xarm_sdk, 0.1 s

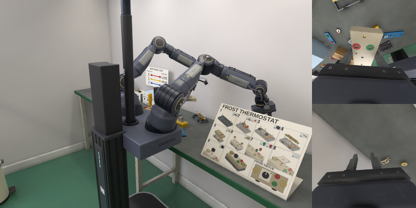R 588 -442 142, 31 -14 -94, -65 69 -32, 39. L 484 68 198, -24 24 -94, -70 -71 0, 66. Base. Camera -572 -877 612, 60 73 -31, 77 -64 0
right.set_servo_cartesian([587.5, -442.1, 141.7, -161.3, 6.9, -134.6])
right.set_gripper_position(301)
left.set_servo_cartesian([483.5, 68.3, 197.8, -179.9, 20.1, -44.8])
left.set_gripper_position(507)
base.move(0.0, 0.0, 0.0)

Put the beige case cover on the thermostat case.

right.set_servo_cartesian([587.4, -442.3, 141.6, -161.3, 6.8, -134.6])
left.set_servo_cartesian([520.5, 41.7, 171.0, -179.8, 19.9, -63.3])
left.set_gripper_position(485)
base.move(0.0, -0.2, 0.0)
